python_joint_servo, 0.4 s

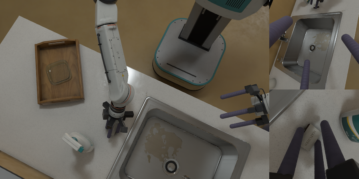R joints 98 35 64 77 57 50 -51, 850 -203 23, 61 5 -79, 79 7 61, 43. L joints 143 70 44 121 112 36 -47, 609 172 266, 50 -67 -55, -86 -42 -28, 116. Torso joints 761. Camera 869 -84 1158, -21 -9 -97, -44 90 1
right.servo_j([1.709, 0.604, 1.122, 1.352, 1.003, 0.864, -0.887])
right.gripper.move(0.043)
left.servo_j([2.502, 1.216, 0.776, 2.108, 1.963, 0.635, -0.823])
left.gripper.move(0.116)
torso.move(0.761)

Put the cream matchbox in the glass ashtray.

right.servo_j([1.755, 0.618, 1.123, 1.375, 1.032, 0.898, -0.920])
right.gripper.move(0.042)
